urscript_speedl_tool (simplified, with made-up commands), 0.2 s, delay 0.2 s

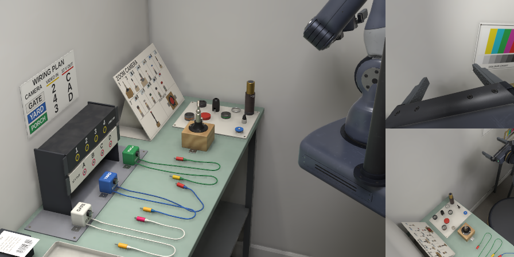R 425 501 1551, 47 9 88, 86 -29 -43, 110. Camera 912, 0 49 87, 100 0 0

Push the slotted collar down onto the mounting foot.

speedl(in_tool([-0.034, -0.010, 0.003, 0.00, 0.00, 0.00]), a=5)
rq_move(0)
